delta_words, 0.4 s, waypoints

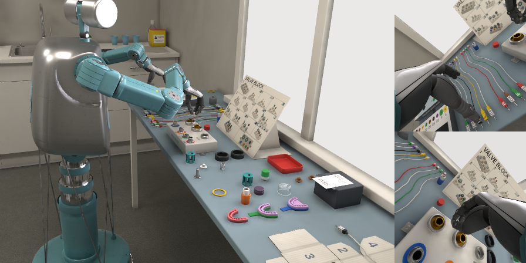R 4 594 1802, 0 100 0, 95 0 31, 2, tips 15 38 124, 24 54 125, 6 56 125. L -188 551 2031, 0 100 0, -93 0 -37, 96, tips 15 12 123, 21 -106 124, 4 -106 125. Base. Camera 716, 1 36 93, 100 -3 0

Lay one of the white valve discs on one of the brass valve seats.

R left 16 down 12 away 26 tipaway 0 close 2t501509497i499496499m500495498 L right 0 tipaway 0 B500500500
